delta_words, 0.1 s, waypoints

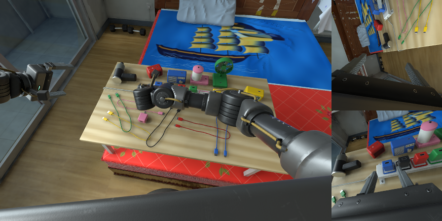R -49 585 518, 13 60 79, 99 0 -17, 54. L -374 440 420, 37 62 69, -52 76 -40, 110. Base. Head -5 57. Camera 1448, 0 84 55, 100 0 0

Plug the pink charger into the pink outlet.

R left 26 down 2 near 62 tipnear 6 cw 3 tipleft 1 L right 0 tipright 1 B500500500
